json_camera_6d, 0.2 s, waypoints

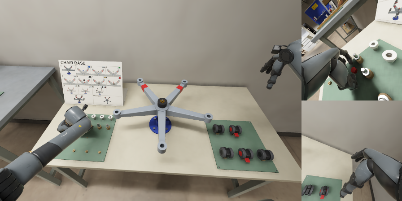R 490 -96 566, 1 70 72, 41 -66 63, 96, tips 17 -13 122, 29 106 123, 6 107 125, -18 107 121. L -458 184 797, 0 69 72, 100 6 -6, 18, tips 18 -22 108, 26 -70 109, 6 -44 75, -13 -40 67. Base. Head -10 46. Camera 711, 0 -70 -72
{"right": {"position": [0.490, -0.096, 0.566], "rotation": [-0.911, -0.291, 0.291, 0.412, -0.656, 0.632], "gripper": 0.096, "thumb": [0.017, -0.013, 0.122], "index": [0.029, 0.106, 0.123], "middle": [0.006, 0.107, 0.125], "ring": [-0.018, 0.107, 0.121]}, "left": {"position": [-0.458, 0.184, 0.797], "rotation": [0.089, -0.720, 0.689, 0.996, 0.062, -0.064], "gripper": 0.018, "thumb": [0.018, -0.022, 0.108], "index": [0.026, -0.070, 0.109], "middle": [0.006, -0.044, 0.075], "ring": [-0.013, -0.040, 0.067]}, "base": [0.000, 0.000, 0.000], "head": [-0.176, 0.801]}

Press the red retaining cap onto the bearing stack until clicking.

{"right": {"position": [0.490, -0.096, 0.566], "rotation": [-0.912, -0.290, 0.290, 0.410, -0.657, 0.633], "gripper": 0.096, "thumb": [0.017, -0.013, 0.122], "index": [0.029, 0.106, 0.124], "middle": [0.006, 0.107, 0.125], "ring": [-0.018, 0.107, 0.121]}, "left": {"position": [-0.457, 0.189, 0.802], "rotation": [0.091, -0.721, 0.687, 0.996, 0.064, -0.065], "gripper": 0.018, "thumb": [0.018, -0.022, 0.108], "index": [0.026, -0.069, 0.109], "middle": [0.006, -0.044, 0.074], "ring": [-0.013, -0.040, 0.067]}, "base": [0.000, 0.000, 0.000], "head": [-0.179, 0.801]}
